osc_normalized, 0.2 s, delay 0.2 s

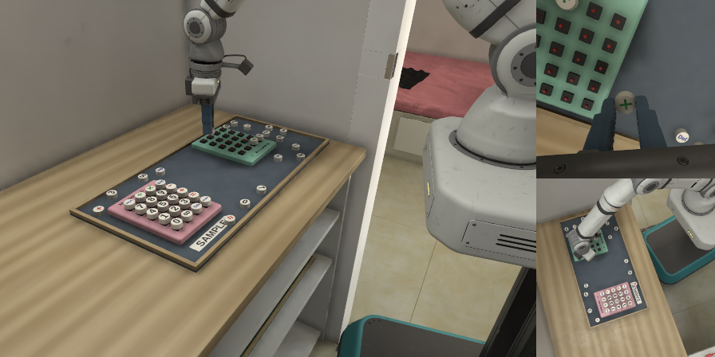R 643 -48 92, 0 0 -100, -26 97 0, 19. Base. Camera 278 765 482, 22 -83 -51, -96 -28 4

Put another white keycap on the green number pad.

[-0.146, -0.087, -0.024, -0.006, -0.005, 0.118, 1.00, 0.000, 0.000, 0.000]
